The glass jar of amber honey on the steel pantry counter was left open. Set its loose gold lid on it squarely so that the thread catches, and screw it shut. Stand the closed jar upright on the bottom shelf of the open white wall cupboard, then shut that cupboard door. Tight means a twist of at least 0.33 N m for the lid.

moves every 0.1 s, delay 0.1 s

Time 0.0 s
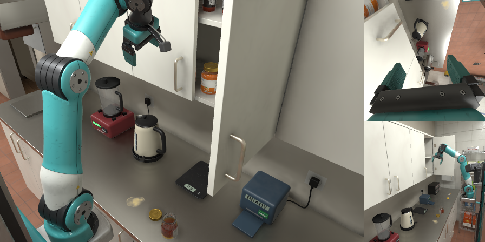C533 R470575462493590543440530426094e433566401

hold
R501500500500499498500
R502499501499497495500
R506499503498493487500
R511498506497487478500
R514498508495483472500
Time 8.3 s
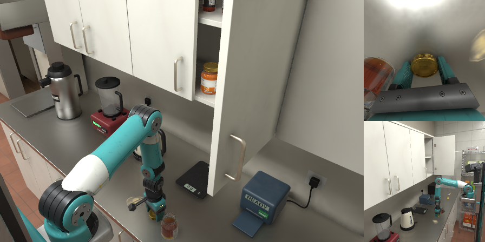C533 R473758457500600500436500577058e470630453

R503451495500506500500
R507451490500508500500
R515460480500511500500
R523474470499512500500
R527490464499512501500
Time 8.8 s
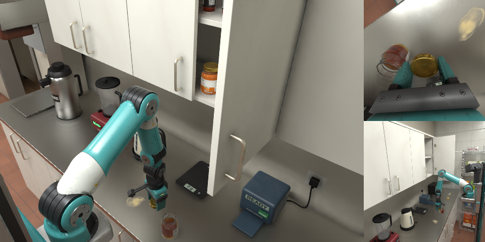C533 R477734453500600501446499584058e469607442

R525502466500510500500
R520507474500507500500
R514506482500504500500
R508504491500502500500
R503503495
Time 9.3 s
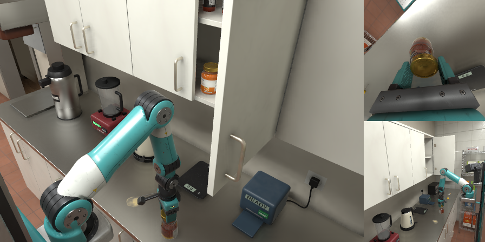C533 R488734437499600501460499592058e481606430

hold
R500500499
hold
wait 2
R500501501
R501503501499501499500
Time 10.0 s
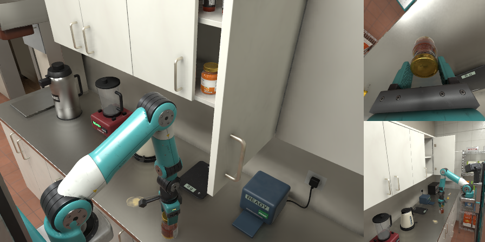C533 R489734436499600501461499592058e482607429

R501505501
R501505500
R501505500
R500506500
R500500500
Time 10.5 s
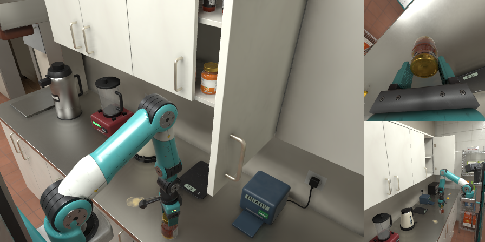C533 R490736436500600500462500592058e483609430

hold
hold
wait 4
R499499500
R499498500
hold
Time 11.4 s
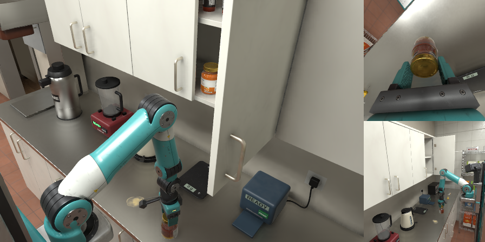C533 R489736436500600500462500592058e482609430

R499499500
R499501500
R499504500
R500506500
R500506500
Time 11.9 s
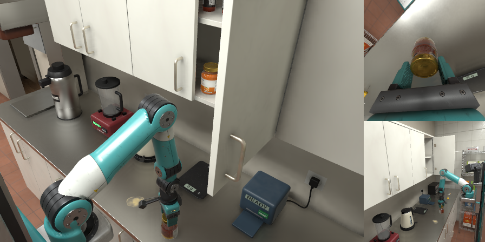C533 R489737436500600500462500592058e482609431

R500505500
R500505500
R500500500
hold
hold
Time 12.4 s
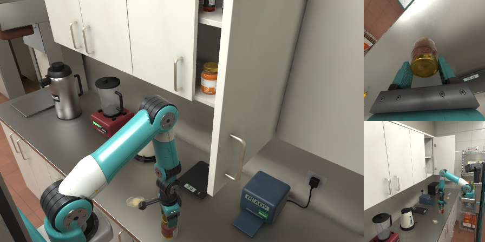C533 R489738436500600500462500592058e483610431

hold
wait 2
R500501500
R500504500
R500506500500503500500
R500507500500512501500
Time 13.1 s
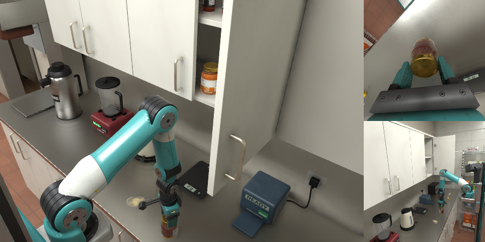C533 R489738436501600500462500592058e483611432

R500506500500524501500
R500505500500537500500
R500504500501546500500
R500504500501548500500
R500505500500549500500
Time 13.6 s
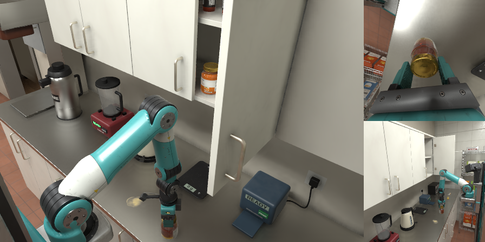C533 R489738436500600500512500599058e483611431

R500504500501549500500
R500504500501549500500
R500504500500550500500
R499505500500550500500
R499504500501550500500
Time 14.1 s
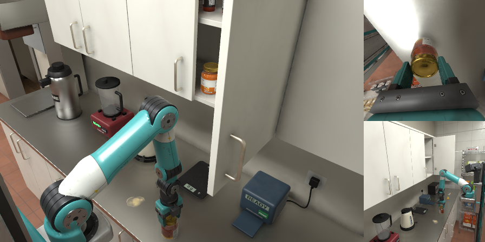C533 R489738436500600499585500552058e483611431

R499504500500550500500
R499505500500550500500
R499504500500550499500
R499504500500551499500
R499505500500550499500
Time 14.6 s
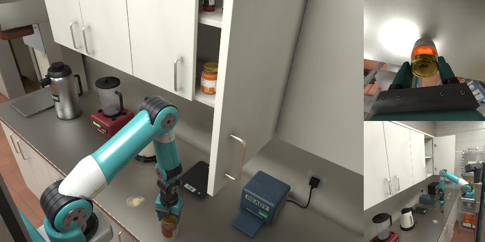C533 R489739436500600500593500464058e483611431

R500505500500549500500
R500504500500550500500
R499504500500549499500
R499504500500549499500
R500505500500549500500
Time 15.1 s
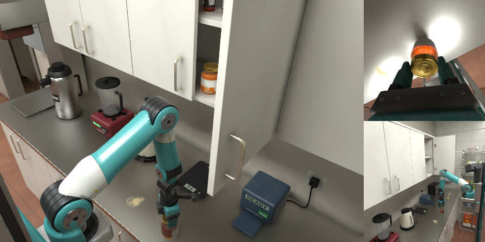C533 R489739436500600500528500404058e483611431

R500505500500549500500
R500505500500550500500
R500505500500551500500
R500504500500548500500
R500504500500539500500
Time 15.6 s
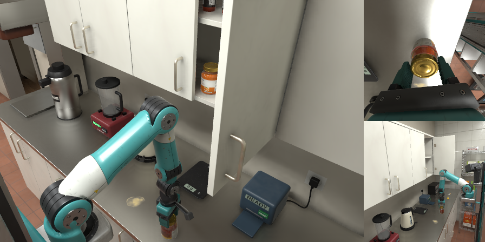C533 R489739436500600500442500419058e483611431

R500505500500529500500
R500505500500515500500
hold
hold
R500500500
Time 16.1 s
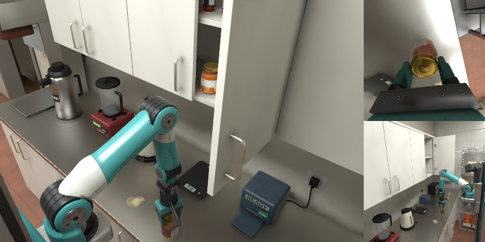C533 R489739436500600500413500450058e483611431

R499500500500501500511
hold
hold
hold
R500498500
R500492500
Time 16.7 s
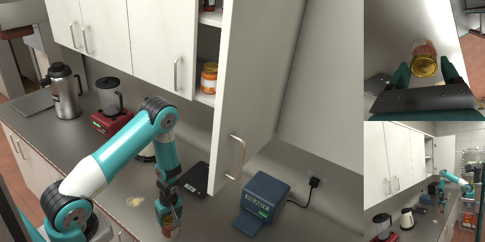C533 R489739436500600500413500451069e483611432

R500486500500496500500
R500489500500478500500
R500496500499458500465
R500500500499448500500
R500500500500447500500
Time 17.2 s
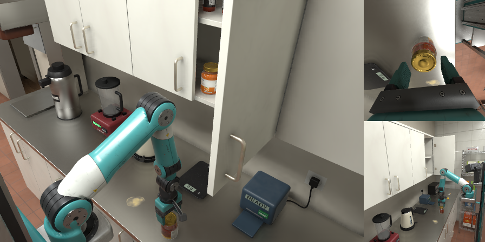C533 R489735436500600500433500426069e481607430

R500500500500447501500
R500501500500451500500
R500503500500468500500
R500506500
R500509500
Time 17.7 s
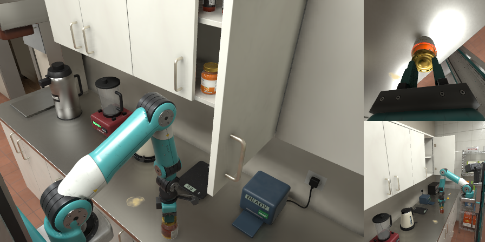C533 R489735436500600500512500401034e482608430

R500510499
R499512499
R499514499
R499515499
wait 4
R499515499500504500500
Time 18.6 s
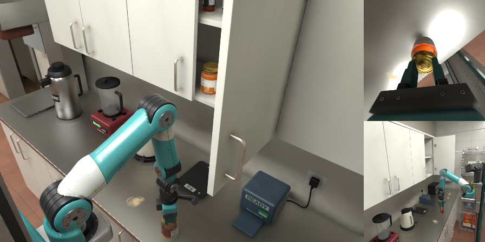C533 R489736436500600500514500401034e483609431

R499516499500509500500
R499517499500514500500
R499517499499518500500
R499518499500520500500
R499518499500520500500
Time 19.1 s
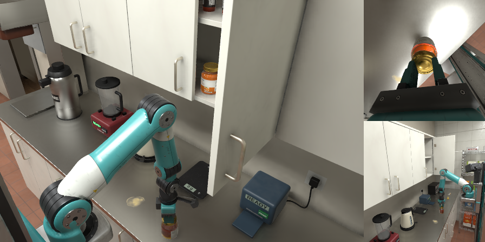C533 R489736436500600500497500400034e482609431

R500519499500521500500
R499519499500521500500
R499519499500520500500
R499519500500520500500
R499519500500521500500
